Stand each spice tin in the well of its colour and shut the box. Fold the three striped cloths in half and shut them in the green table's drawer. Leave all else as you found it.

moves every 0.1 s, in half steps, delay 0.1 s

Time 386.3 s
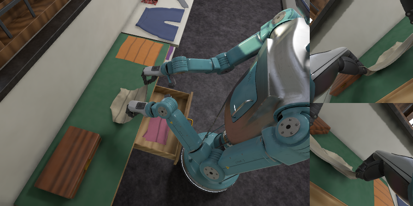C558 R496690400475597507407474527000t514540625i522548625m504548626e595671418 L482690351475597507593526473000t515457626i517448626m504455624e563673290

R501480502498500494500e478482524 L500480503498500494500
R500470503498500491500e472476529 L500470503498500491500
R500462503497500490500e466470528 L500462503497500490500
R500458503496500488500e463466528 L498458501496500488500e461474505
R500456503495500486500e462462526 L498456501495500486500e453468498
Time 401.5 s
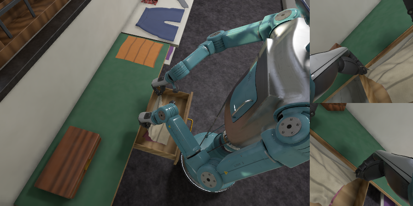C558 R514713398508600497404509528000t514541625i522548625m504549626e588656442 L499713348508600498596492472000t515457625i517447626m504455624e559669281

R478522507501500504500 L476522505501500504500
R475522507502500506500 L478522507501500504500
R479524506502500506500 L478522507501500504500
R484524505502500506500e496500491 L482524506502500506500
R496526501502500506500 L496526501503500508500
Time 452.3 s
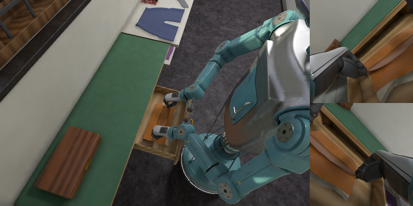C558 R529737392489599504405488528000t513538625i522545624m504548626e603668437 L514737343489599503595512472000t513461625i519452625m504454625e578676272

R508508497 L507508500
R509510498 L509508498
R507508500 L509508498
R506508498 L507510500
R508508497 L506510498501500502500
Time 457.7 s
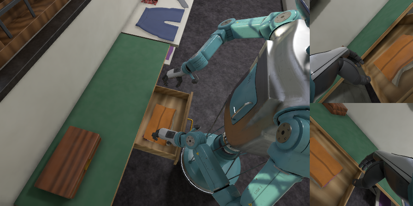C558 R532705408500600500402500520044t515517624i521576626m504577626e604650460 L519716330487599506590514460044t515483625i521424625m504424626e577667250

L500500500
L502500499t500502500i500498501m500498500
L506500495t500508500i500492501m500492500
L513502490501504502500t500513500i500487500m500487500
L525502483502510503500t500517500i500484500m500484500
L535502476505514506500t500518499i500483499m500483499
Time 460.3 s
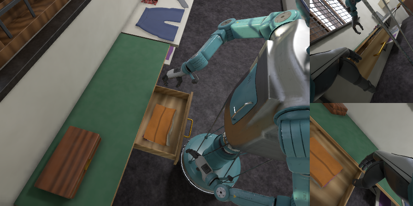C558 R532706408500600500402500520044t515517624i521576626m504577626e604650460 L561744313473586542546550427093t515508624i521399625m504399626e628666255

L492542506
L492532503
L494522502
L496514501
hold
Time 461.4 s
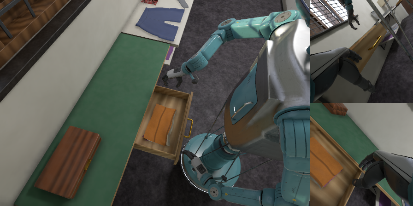C558 R532706408500600500402500520044t515517624i521576626m504577626e604650460 L558754314474587542546550426093t515508624i521399625m504399626e623671261

L488500504500498500500
L485500506
L483500508500498500500
L480500507500498500500
L474500509
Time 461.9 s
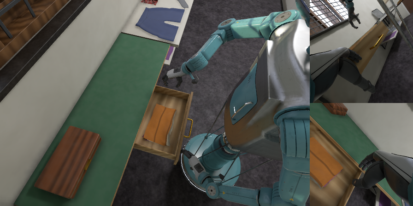C558 R532706408500600500402500520044t515517624i521576626m504577626e604650460 L555754316473587542547550427093t515508624i521399625m505400626e621672261

L468500511500496500500
L466500511500494500500m499497499
L464500512501490502500m499496499
L462500513501490502500
L461500515501490502500m498495500
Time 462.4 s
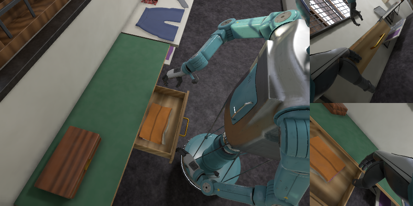C558 R532706408500600500402500520044t515517624i521576626m504577626e604650460 L547754319470586541550551430092t515508624i521399625m505401625e617675265

L459500516502490499500e487512525
L459500516502490499500m498494500e485512526
L459500516501490502500e481510522
L458500514501490502500e480510520
L459498516501490502500
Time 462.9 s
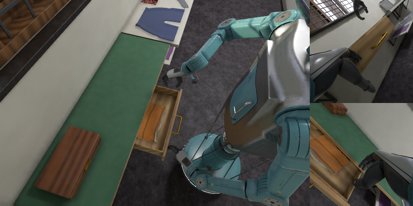C558 R532706408500600500402500520044t515517624i521576626m504577626e604650460 L538754322467586540555552434093t515508624i521399625m504400626e613677269

L459498516501490502500
L461498515501492502500m498495499
L461500515501492502500
L459500516501490502500
L458498514500490500500
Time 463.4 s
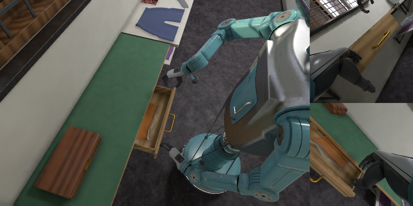C558 R532706408500600500402500520044t515517624i521576626m504577626e604650460 L528755326463585538559553439093t515508624i521399625m504399626e608679275

L458498514500492500500
L460500513501492502500
L461500515503492500500
L461498515503490500500
L459498516501490502500
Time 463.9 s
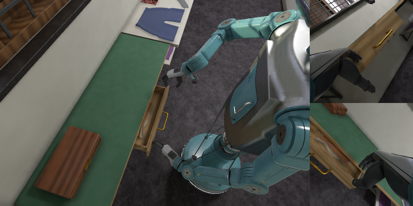C558 R532706408500600500402500520044t515517624i521576626m504577626e604650460 L517755331460584536563554444094t515508624i521399625m504398625e600681282

L461500515501492502500
L460500513501492502500
L460500513501492502500
L461500515500492500500m499497499
L464500512500492500500
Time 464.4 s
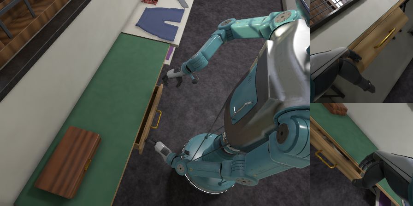C558 R532706408500600500402500520044t515517624i521576626m504577626e604650460 L507755334456583534566555449094t515508624i521399625m504398625e592681289

L468500511500494500500
L474500509501494502500m500497500
L478500507m500497500
L482500506500496500500
L488500504
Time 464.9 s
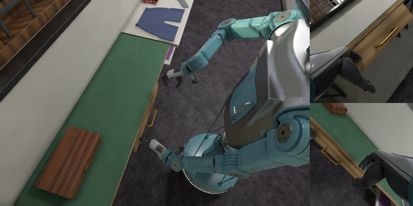C558 R532706408500600500402500520044t515517624i521576626m504577626e604650460 L500755337454583532568556452093t515508624i521399625m504399625e587681294

L492500503
Lm499497500
hold
hold
hold
L494500502
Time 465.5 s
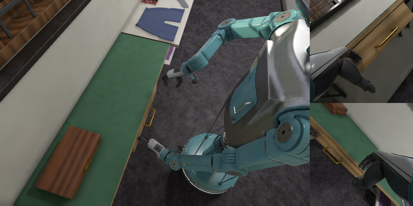C558 R532706408500600500402500520044t515517624i521576626m504577626e604650460 L499755337454583532568556453094t515508624i521399625m504399625e586680294

L491500502
L491500502m500497500
L494500502
L494500502
L492500503
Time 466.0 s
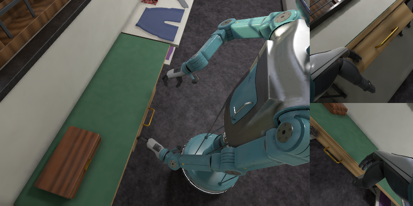C558 R532706408500600500402500520044t515517624i521576626m504577626e604650460 L498755338454583532568556453094t515508624i521399625m504399625e584680295

L491500502
L492500503
L494500502
L494500502m499497500
L494500502
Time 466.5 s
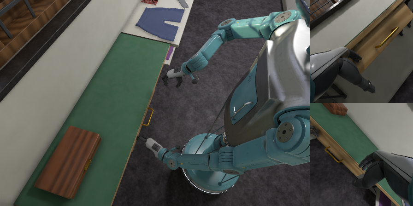C558 R532706408500600500402500520044t515517624i521576626m504577626e604650460 L496755338454583532568556453094t515508624i521399625m504399625e582680296

L494500502
L494500502
L494500502
L494500502
L494500502
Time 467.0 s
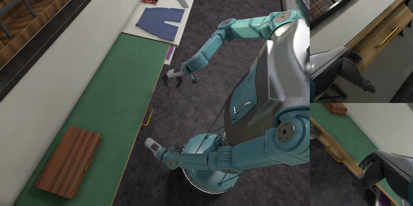C558 R532706408500600500402500520044t515517624i521576626m504577626e604650460 L495755339454583532568556453093t515508624i521399625m504399626e581679296

hold
L496500501
L493500500m500498500
L493500500
L494502502
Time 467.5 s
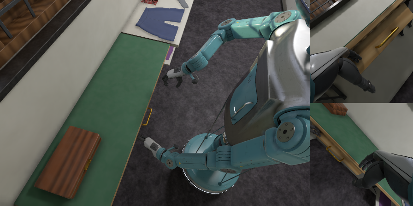C558 R532706408500600500402500520044t515517624i521576626m504577626e604650460 L494755339454583532568556453093t515508624i521399625m504399626e579679297

L496502501
L496500501m500497499
L496500501
L494502502
hold
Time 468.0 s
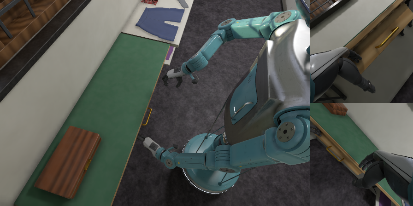C558 R532706408500600500402500520044t515517624i521576626m504577626e604650460 L493755339454583532568556453093t515508624i521399625m504400625e579679297

L494502502m500495500
L500500500
Lm499494500
hold
hold
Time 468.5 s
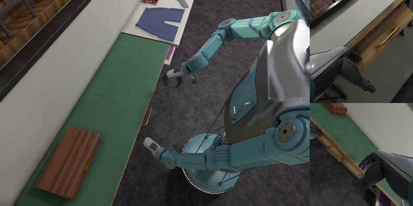C558 R532706408500600500402500520044t515517624i521576626m504577626e604650460 L493755339454583532568556453093t515508624i521399625m504400625e579679297

hold
Lm499494499
Rt500495500i500505500m500505500 L500500500t500504499i500496499m499489499
R501500502t500490500i500511500m500510500 L504500499t500505499i500495499m499487499
R505498504t500485500i500515500m500515500 L514500495m499487499
R511496504t500483500i500517500m500516500 L526498491m500489498
R515494506t500482500i500515500m500517500 L539498485
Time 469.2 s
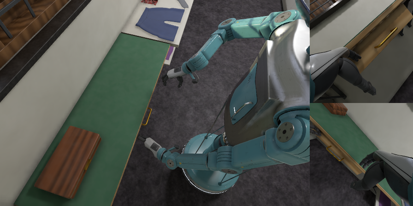C558 R534705409500600500402500520075t515503625i521592626m504592626e605650461 L496755338454583532568556453096t515512623i521394624m503387625e583680295

R516494508t500485498i500510499m500514499 L548500481m500503500
R516494508i500507498 L550494477m500507501
R517494510 L549486478m500507501
R519492508 L545478476499500498500
R517492510 L539470475498500497500
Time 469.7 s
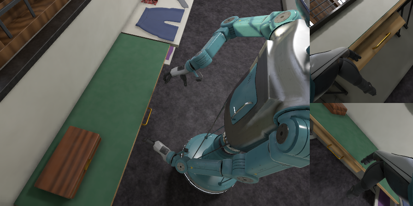C558 R538703411500600500402500520096t515488623i521601626m504606625e609649463 L509752332454583531569555453096t515513623i521394624m504393625e599681286

R516494508 L536466475498500497500
R518494507 L533462477498500497500
R518494507 L533462477498500497500
R517494510 L533462477
R517494510 L531464479500500497500
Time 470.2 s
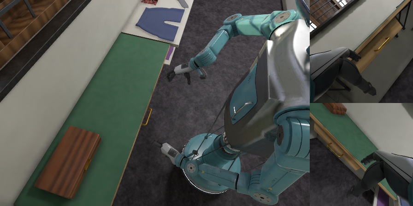C558 R542702413500600500402500520096t515488623i521601626m504606625e612647466 L518743326457586529571552452096t515513623i521394624m504393625e608679272

R515494506 L528466481499500496500
R511496504 L524474485
R508498504 L516484491
R505498504 L508492494
hold
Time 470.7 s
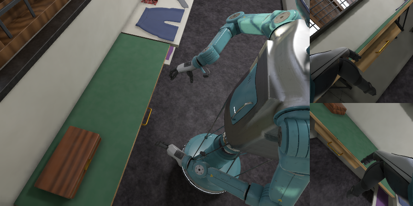C558 R546701415500600500402500520096t515488623i521601626m504606625e615646468 L524736322459587528572550451096t515513623i521394624m504393625e612674260

L500498500
hold
hold
hold
hold
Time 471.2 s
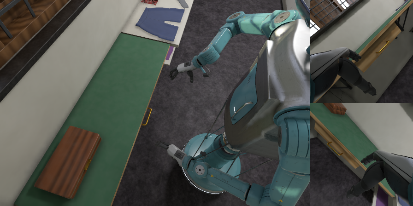C558 R546700415500600500402500520096t515488623i521601626m504606625e615645468 L524736322459586528572550451096t515513623i521394624m504393625e612673259

hold
hold
hold
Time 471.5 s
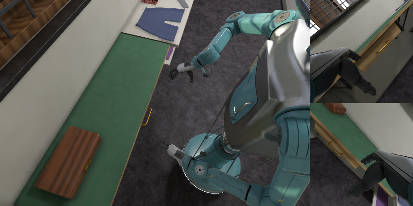C558 R546700415500600500402500520096t515488623i521601626m504606625e615645468 L524736322459586528572550451096t515513623i521394624m504393625e612673259

hold
hold
hold
hold
hold
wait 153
done
